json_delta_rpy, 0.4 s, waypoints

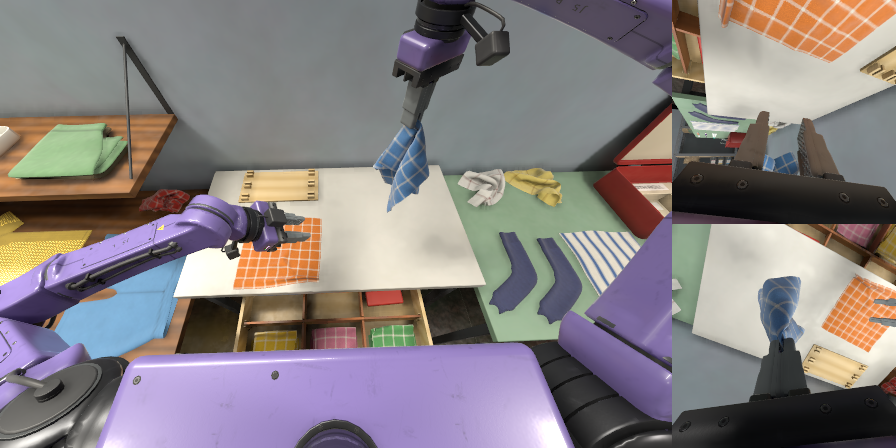R 487 -148 510, 0 0 -100, -57 82 0, 3. L 397 75 284, 34 -63 -70, 93 32 16, 35. Base. Camera 119 -2 749, 53 -2 -85, -3 -100 0

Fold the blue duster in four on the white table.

{"right": {"position": {"x": 6.1, "y": 1.9, "z": 18.6}, "rotation": {"roll": 0.0, "pitch": -0.3, "yaw": -12.9}, "grip": 0.00}, "left": {"position": {"x": 10.3, "y": -50.2, "z": 24.0}, "rotation": {"roll": -17.8, "pitch": -5.7, "yaw": 6.6}}}
